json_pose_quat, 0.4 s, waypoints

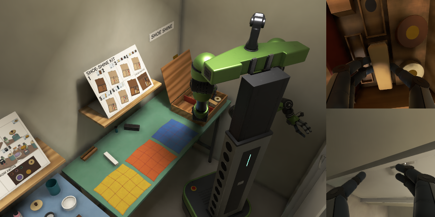R -140 -488 976, -94 -16 -29, -32 27 91, 66, tips 0 -42 145, 12 41 147, -12 41 146. L 493 -136 887, 2 1 -100, 26 -97 0, 33, tips 0 27 145, 12 -26 146, -12 -19 146. Base. Camera -888 858 2240, 70 -29 -66, -38 -92 0
{"right": {"position": [-0.140, -0.488, 0.976], "rotation": [0.512, 0.522, -0.609, -0.307], "gripper": 0.066, "thumb": [0.000, -0.042, 0.145], "index": [0.012, 0.041, 0.147], "middle": [-0.012, 0.041, 0.146]}, "left": {"position": [0.493, -0.136, 0.887], "rotation": [0.002, -0.992, -0.129, -0.012], "gripper": 0.033, "thumb": [0.000, 0.027, 0.145], "index": [0.012, -0.026, 0.146], "middle": [-0.012, -0.019, 0.146]}, "base": [0.000, 0.000, 0.000]}

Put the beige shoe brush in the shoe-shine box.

{"right": {"position": [-0.139, -0.489, 0.976], "thumb": [0.000, -0.043, 0.145]}, "left": {"position": [0.492, -0.135, 0.885], "rotation": [0.001, -0.992, -0.129, -0.011], "gripper": 0.018, "thumb": [0.000, 0.013, 0.141], "index": [0.012, -0.018, 0.144], "middle": [-0.012, -0.006, 0.141]}}
